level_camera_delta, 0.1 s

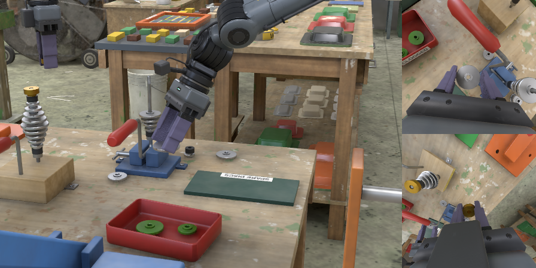R -333 281 1289, 0 100 0, -47 0 88, 27. L -74 416 1151, -46 87 -19, -38 0 92, 54. Base. Camera 513, 0 33 94, 100 0 0

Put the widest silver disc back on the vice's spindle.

R500500500500500500473 L494450518500497500490 B500500500
